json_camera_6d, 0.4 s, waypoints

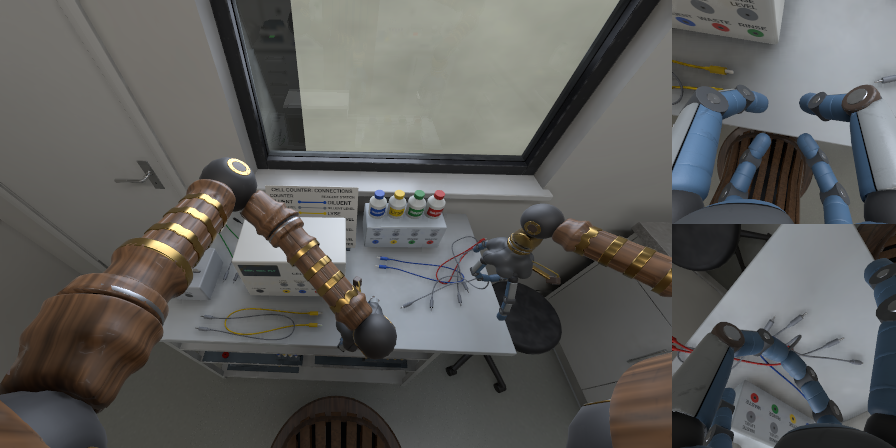R 476 174 843, -1 64 77, -100 -3 2, 0, tips 0 -7 163, 115 0 177, 0 9 163, -115 0 177. L 59 287 791, -6 25 97, 61 -76 23, 56, tips 0 38 179, 38 0 179, 0 -38 179, -38 0 179. Base. Head 0 50. Camera 1741, 0 -64 -77
{"right": {"position": [0.476, 0.174, 0.843], "rotation": [-0.032, 0.768, -0.640, -0.999, -0.028, 0.015], "gripper": 0.000, "thumb": [0.000, -0.007, 0.163], "index": [0.115, 0.000, 0.177], "middle": [0.000, 0.009, 0.163], "ring": [-0.115, 0.000, 0.177]}, "left": {"position": [0.059, 0.287, 0.791], "rotation": [-0.789, -0.604, 0.111, 0.612, -0.756, 0.235], "gripper": 0.056, "thumb": [0.000, 0.038, 0.179], "index": [0.038, 0.000, 0.179], "middle": [0.000, -0.038, 0.179], "ring": [-0.038, 0.000, 0.179]}, "base": [0.000, 0.000, 0.000], "head": [0.001, 0.874]}

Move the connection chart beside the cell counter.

{"right": {"position": [0.532, 0.275, 0.863], "rotation": [-0.032, 0.767, -0.641, -0.999, -0.026, 0.018], "gripper": 0.000, "thumb": [0.000, 0.001, 0.156], "index": [0.115, 0.000, 0.178], "middle": [0.000, -0.004, 0.153], "ring": [-0.115, 0.000, 0.177]}, "left": {"position": [0.060, 0.287, 0.791], "rotation": [-0.789, -0.604, 0.111, 0.612, -0.756, 0.235], "gripper": 0.056, "thumb": [0.000, 0.038, 0.179], "index": [0.038, 0.000, 0.179], "middle": [0.000, -0.038, 0.178], "ring": [-0.038, 0.000, 0.178]}, "base": [0.000, 0.000, 0.000], "head": [0.002, 0.874]}
